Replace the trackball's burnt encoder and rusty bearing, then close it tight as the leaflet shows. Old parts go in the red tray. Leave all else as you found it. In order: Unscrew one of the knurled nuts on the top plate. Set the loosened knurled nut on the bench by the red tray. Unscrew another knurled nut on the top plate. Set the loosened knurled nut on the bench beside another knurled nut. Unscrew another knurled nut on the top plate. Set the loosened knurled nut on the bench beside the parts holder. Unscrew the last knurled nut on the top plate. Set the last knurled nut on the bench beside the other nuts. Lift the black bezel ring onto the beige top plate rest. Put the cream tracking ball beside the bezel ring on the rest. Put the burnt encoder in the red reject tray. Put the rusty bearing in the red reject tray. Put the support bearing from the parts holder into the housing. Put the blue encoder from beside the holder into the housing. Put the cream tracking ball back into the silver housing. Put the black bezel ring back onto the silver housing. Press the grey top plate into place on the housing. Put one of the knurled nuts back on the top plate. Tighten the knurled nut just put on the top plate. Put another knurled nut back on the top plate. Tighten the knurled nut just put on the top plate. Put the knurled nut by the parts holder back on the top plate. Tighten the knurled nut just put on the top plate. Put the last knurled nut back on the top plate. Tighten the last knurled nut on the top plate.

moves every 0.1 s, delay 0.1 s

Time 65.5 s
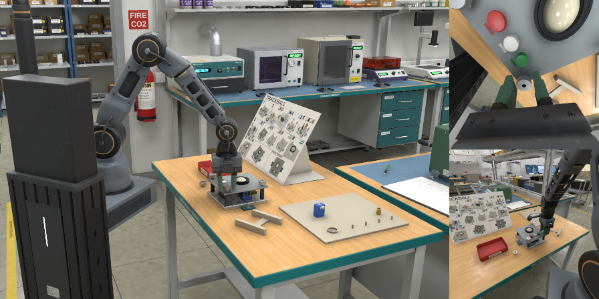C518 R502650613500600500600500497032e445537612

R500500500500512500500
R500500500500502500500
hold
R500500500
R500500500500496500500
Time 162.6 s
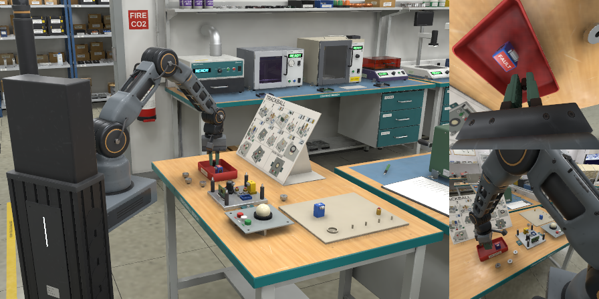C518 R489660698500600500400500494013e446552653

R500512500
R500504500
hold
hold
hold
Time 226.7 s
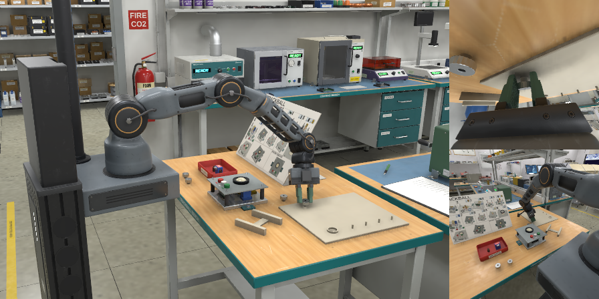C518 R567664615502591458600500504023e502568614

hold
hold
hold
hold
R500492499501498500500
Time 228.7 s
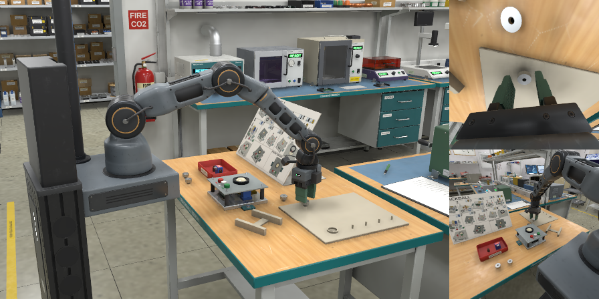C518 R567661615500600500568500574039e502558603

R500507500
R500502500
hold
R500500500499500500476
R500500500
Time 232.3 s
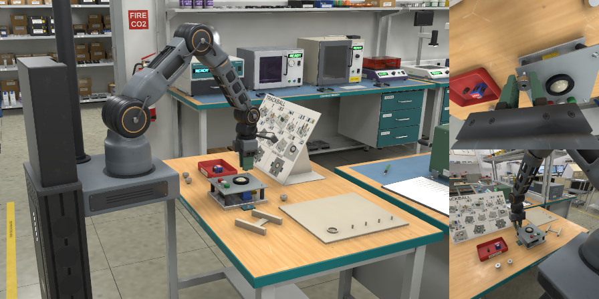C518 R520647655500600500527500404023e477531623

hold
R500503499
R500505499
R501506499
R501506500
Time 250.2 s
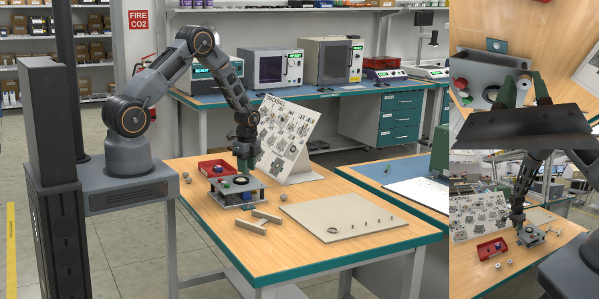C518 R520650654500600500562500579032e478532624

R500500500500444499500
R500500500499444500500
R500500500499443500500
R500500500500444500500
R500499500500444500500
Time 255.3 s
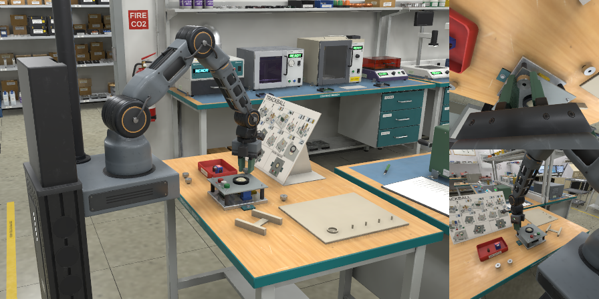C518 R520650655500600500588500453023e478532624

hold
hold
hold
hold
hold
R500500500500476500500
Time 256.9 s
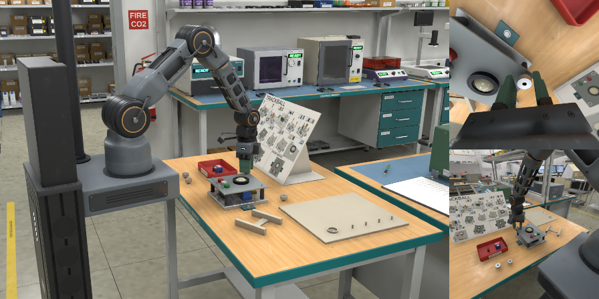C518 R520649654500600500518500598032e478532624

R500500500500442500500
R500500500500442500500
R500500500500443500500
R500500500500442499500
R500500500500442499500
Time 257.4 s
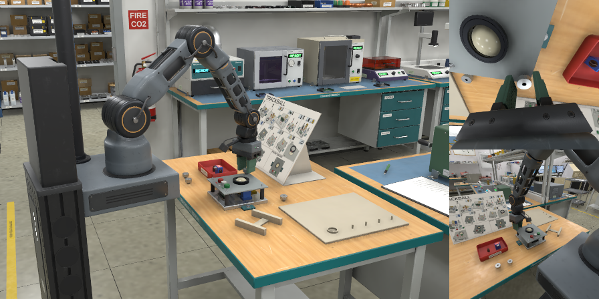C518 R520650654500600500421500561032e478532624

R500500500499442500500
R501500500499446500483
R500500500500466500500
hold
hold
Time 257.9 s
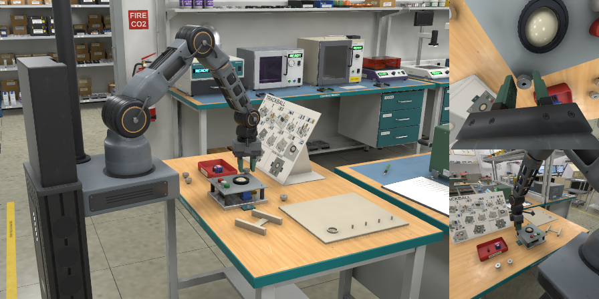C518 R520650654500600500402500482032e478532624

R500500500500500500500
R500500500
R500500500500504500500
R500500500500524500500
R500500500500546500500
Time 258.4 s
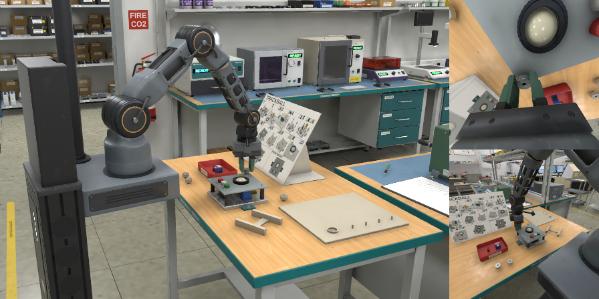C518 R520650654500600500401500488023e478532624

R500500500500556500500
R500500500500558500500
R500500500500557500500
R500500500501558500500
R500500500501558500500
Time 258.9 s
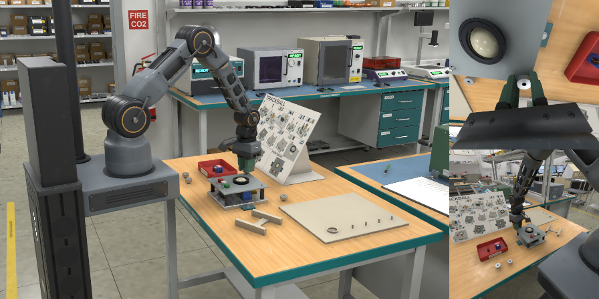C518 R520650654500600500439501579023e478532624

R500500500501558500500
R500500500501558500500
R500500500501558500500
R500500500501558500500
R500500500501558500500
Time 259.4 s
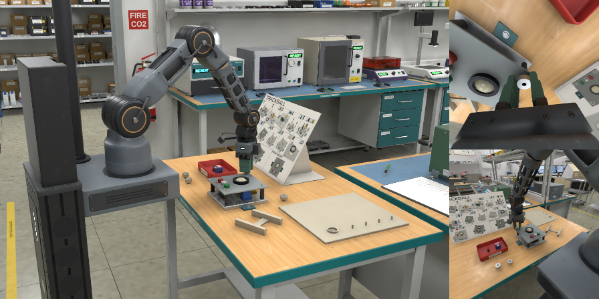C518 R520650655500600499542501591023e478532624

R500500499501558500500
R500500499501558500500
R500500499501558500500
R500499499501554500500
R500499499500534500500
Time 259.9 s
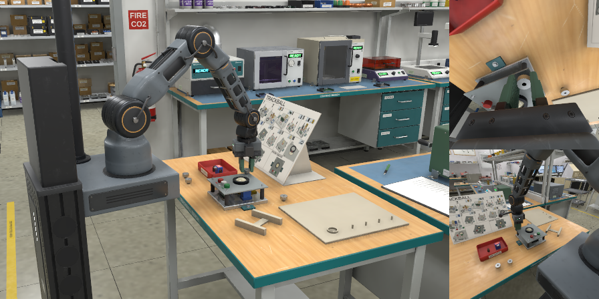C518 R520650655500600500600500506023e478532624

hold
R500499499500503500500
hold
R500499499500501500513
hold
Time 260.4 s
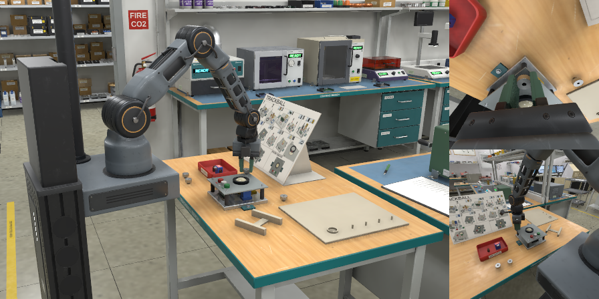C518 R520650655500600500599500486023e478532624

hold
hold
R500498500
R499489501500498500500
R496479501500494500500
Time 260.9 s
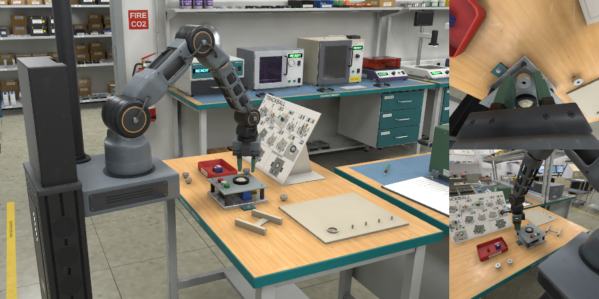C518 R520649654500600500599500485036e478532624

R485480504500478500500
R474489508500461500503
R467499510500451500500
R466506510500449500500
R465509509499448500500
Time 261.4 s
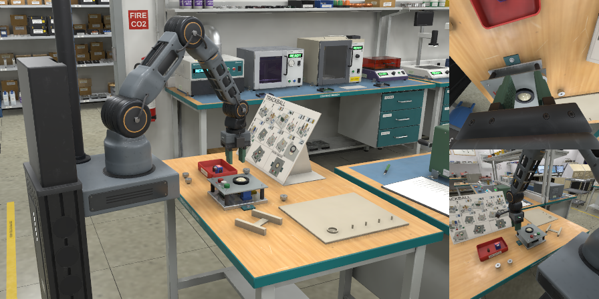C518 R508643658500600500589500545039e470525624

R466509509499448500500
R465509510500448500500
R466509510500449500500
R465509509500447501500
R465509509500448501500
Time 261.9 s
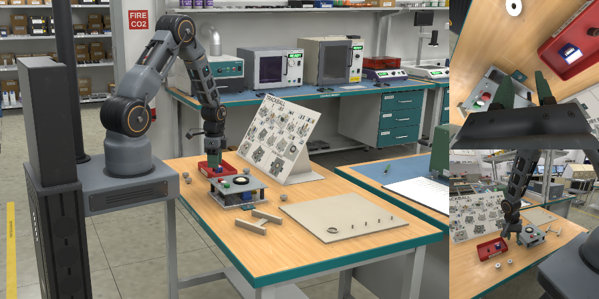C518 R489648663501600499513500599039e463524629

R466510509500448500500
R466510510500449500500
R466512510500449500500
R469516509500452500500
R479521505500467500500
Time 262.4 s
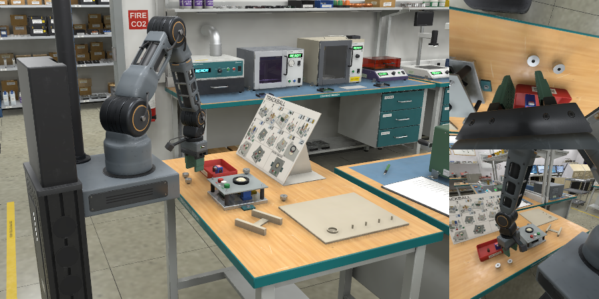C518 R471654668501600500425501567039e455526636

R489522503500483500500
R496514501500494501500
hold
R500500500500500500500
hold
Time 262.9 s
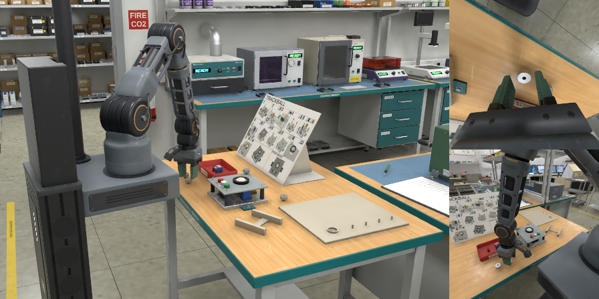C518 R466661669500600500412500547039e454531643

hold
R500509500
R500517500500500500476
R500513500
hold
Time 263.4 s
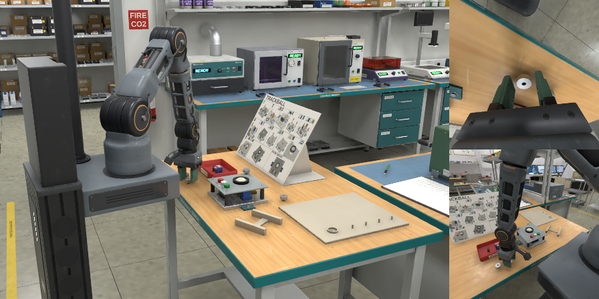C518 R466666669500600499412500547039e455534645

hold
R500500500
hold
hold
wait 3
R501485497500498500500
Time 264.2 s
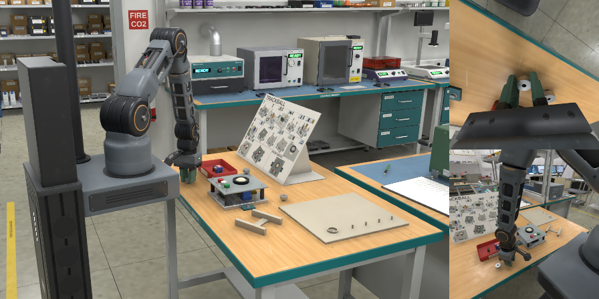C518 R466666669500600500412500547023e455535646

R504470493500493500500
R512464481500481500500
R521466468500468500500
R527475459500458500500
R530483453499452500500
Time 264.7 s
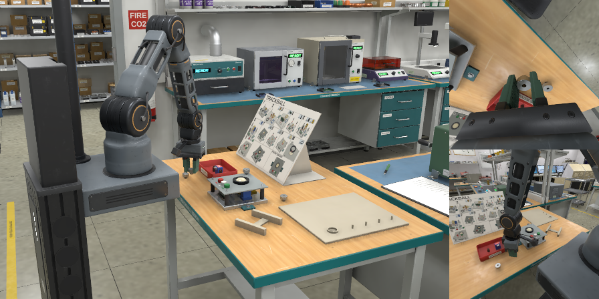C518 R471652661500600500402500521023e455523633

R530488452499451499500
R531488451499450499500
R531488450499449499500
R532489450499449499500
R531490451499450499500
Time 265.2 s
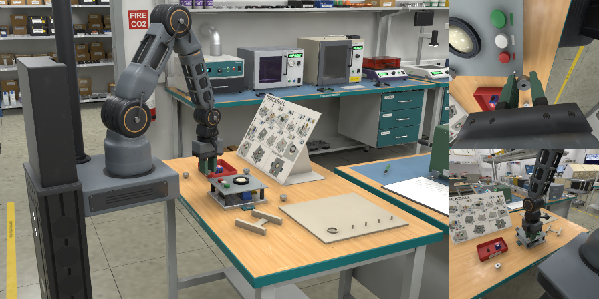C518 R487644636500600501424500435023e461516615

R531493451499450499500
R527502458499456499500
R517515474499473500500
R508519488499488500500
R503512496
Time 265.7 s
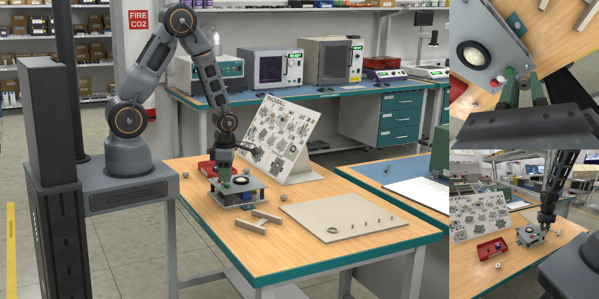C518 R501644614499600501493501400023e469516603

R501503499500499499500
hold
R500500500
R500502500
R500504500
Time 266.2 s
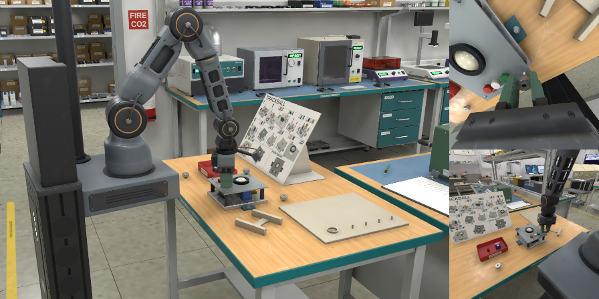C518 R502647613500600500496500400023e471518603

R500506500
R500506500
R500505500
hold
hold
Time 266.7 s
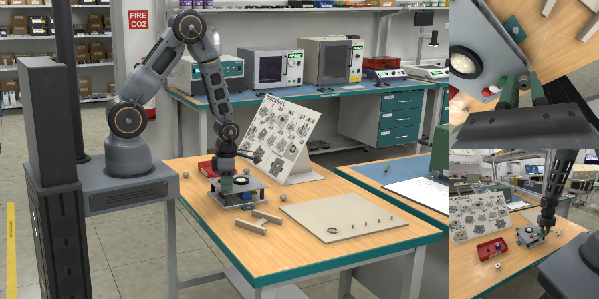C518 R502649613500600500496500400023e474520604

R500501500500523501500
R500501500500547501500
R500501500500557500500
R500501500500558500500
R500501500501558500500
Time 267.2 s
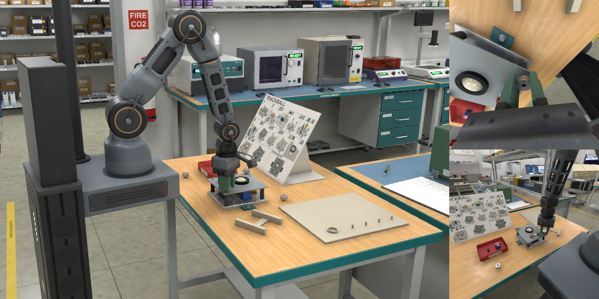C518 R502649613500600500445500417023e474520604

R500501500501557500500
R500501500501559500500
R500501500501558500500
R500501500501557500500
R500501500501558500500
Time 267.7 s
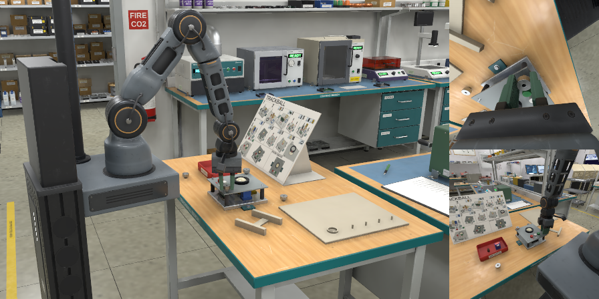C518 R502649613500600500400500509023e474520604

R500501500501558500500
R500501500501557500500
R500501500501557500500
R500501500501558500500
R500501500501558500500
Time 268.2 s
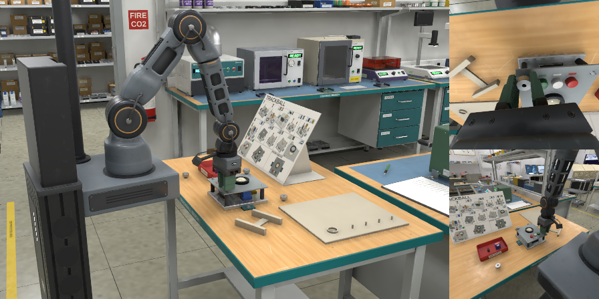C518 R502649613500600500460500592023e474520604

R500501500501557500500
R500501500501558500500
R500501500501558500500
R500501500501557500500
R500501500501557500500
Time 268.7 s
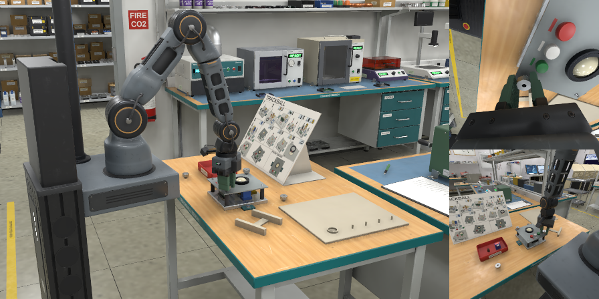C518 R502649613500600499562500578023e474520604

R500501500501558500500
R500501500501559500500
R500501500501558500500
R500501500501557500500
R500501500501558500500
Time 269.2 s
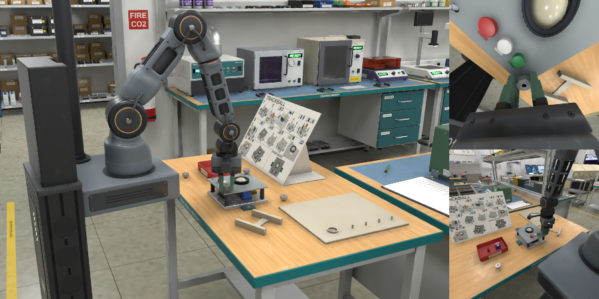C518 R502650613500600500599500483023e474520604

R500501500500555500510
R500501500500535500509
hold
hold
hold
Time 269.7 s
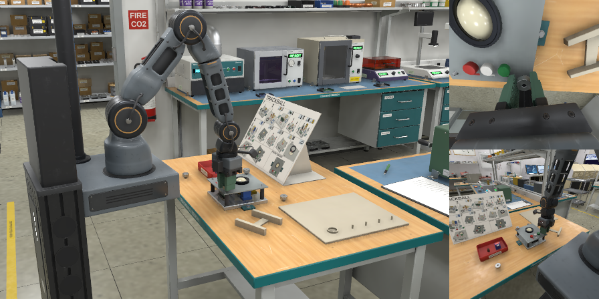C518 R502650613499600500562500422023e474520604

hold
hold
R500500500500501500500
hold
hold
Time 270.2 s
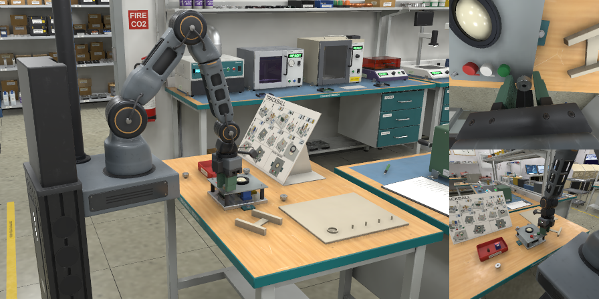C518 R502650613499600500561500421032e474520604

R500500500500476500500
R500500500500453500500
R500500500500445500500
R500499500500444499500
R500499500500443499500
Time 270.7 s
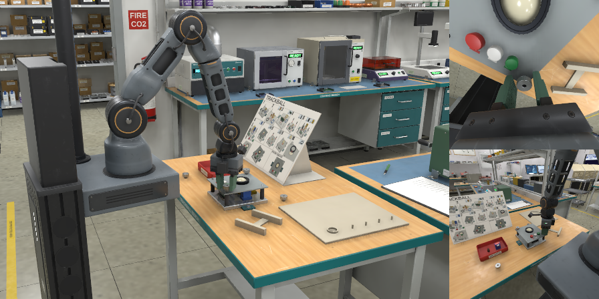C518 R502650613500600500597500475032e474520604

R500500500499443500500
R500500500499444500500
R500500500500444500500
R500500499500443500500
R500500499500443500500
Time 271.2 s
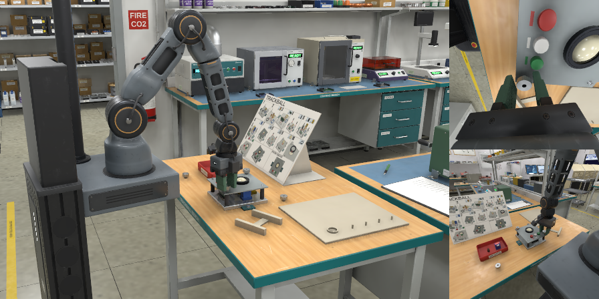C518 R502650613500600500569500572032e474520604

R500500500499444500500
R500500500499444500500
R500500500500443500500
R500500500500444500500
R500500500499444500500
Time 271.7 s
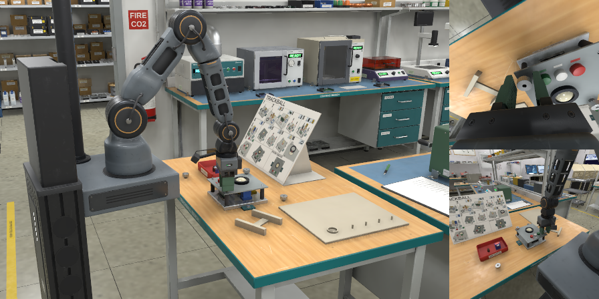C518 R502650613500600500470500596032e474520604

R500500500499444500500
R500500500500443500500
R500500500500444500500
R500500500500444500500
R500500500500444500500
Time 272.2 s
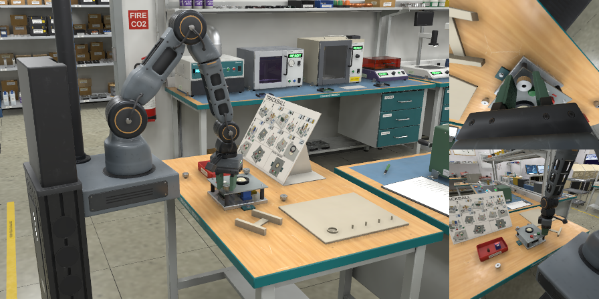C518 R502650613500600500402500522032e474520604

R500500500500443500500
R500500500499444499500
R500500500499444499500
R500499500500443500500
R500499500500444500500
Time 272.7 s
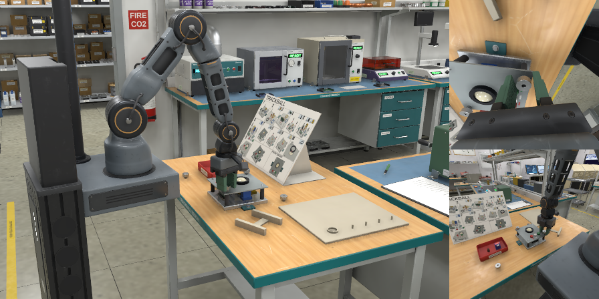C518 R502650613500600500433500426032e474520604

R500500500500448500483
R500500500500467500500
R500500500500488500500
hold
R500500500
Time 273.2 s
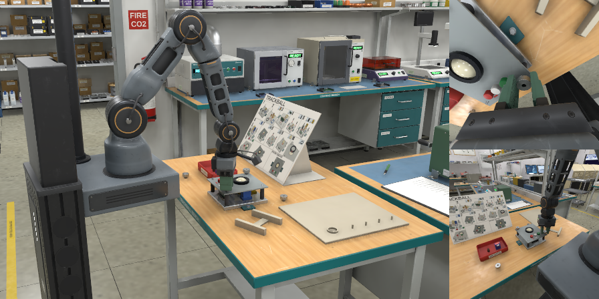C518 R502650613500600500488500401024e474520604

hold
R500500500500504500500
R500500500500523500500
R500500500500544500500
R500500500500554500500
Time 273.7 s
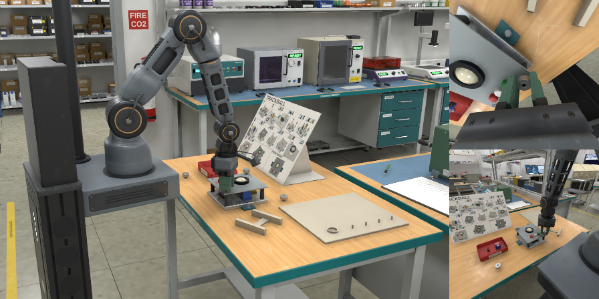C518 R502650613500600500465500406023e474520604

R500500500500557500500
R500500500501556500500
R500500500501557500500
R500500499501557500500
R500500499501556500500
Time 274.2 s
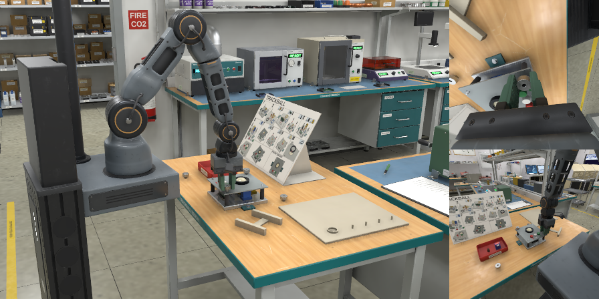C518 R502650613500600500401500484023e474520604

R500500500501556500500
R500500500500556500500
R500500500500557500500
R500500499501556500500
R500500499501556500500
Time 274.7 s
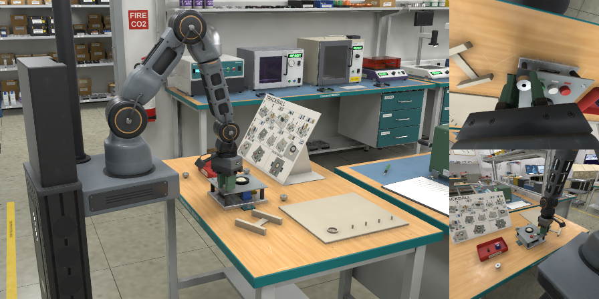C518 R502650613500600500438501579023e474520604

R500500500501556500500
R500500500501557500500
R500500500501557500500
R500500500501556500500
R500500500501556500500
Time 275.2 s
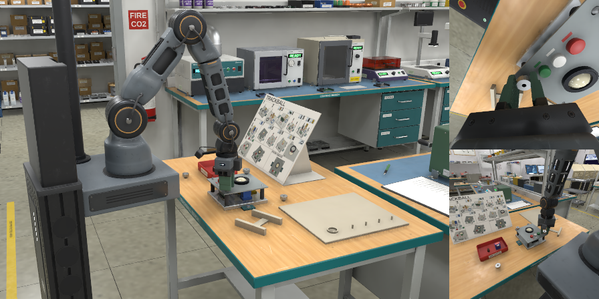C518 R502650613500600499538501592023e474520604

R500500500501556500500
R500500500501557500500
R500500500501556500500
R500499500501556500500
R500499500501556499500
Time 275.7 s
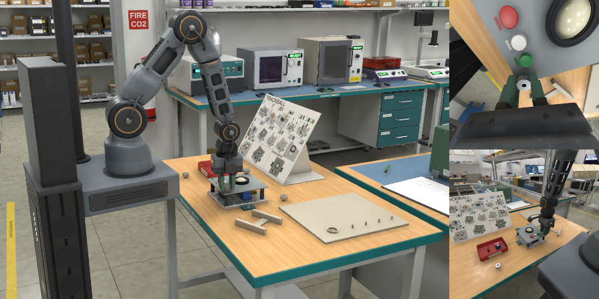C518 R502650613499600500599501512023e474520604

R500499500500556499500
R500499500500556500500
R500499500500552500510
R500499500500533500509
R500499500500512500500
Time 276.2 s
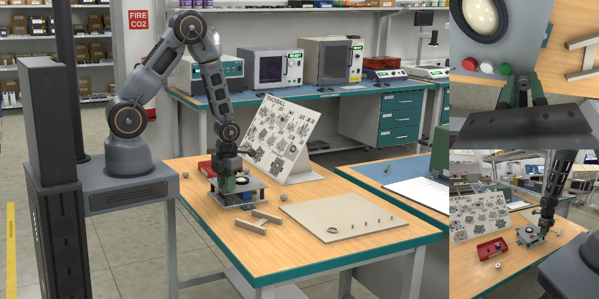C518 R502650613500600500565500424023e474520604

hold
hold
hold
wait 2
R500500500500476500500
R500500500500453500500
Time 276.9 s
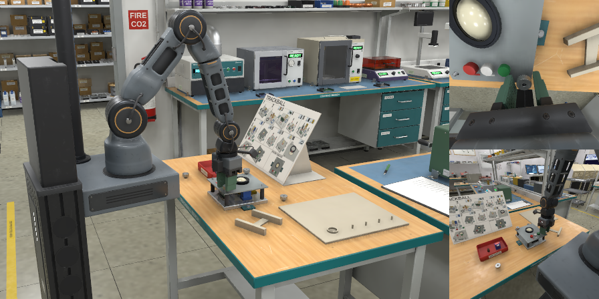C518 R502649613500600500561500421032e474520604

R500500500500445500500
R500500499500444500500
R500500499500444500500
R500500500500444500500
R500500500500444500500
